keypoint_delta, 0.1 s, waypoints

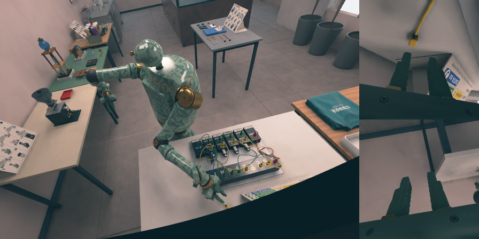R -662 835 936, 26 65 -71, 94 -1 34, 26. L 109 922 265, 57 75 -33, 51 -1 86, 26. Base. Camera 985, -9 73 68, 99 13 0

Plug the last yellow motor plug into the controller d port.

R500500501499500499499501499 L499512501503495496503494496 B500500499
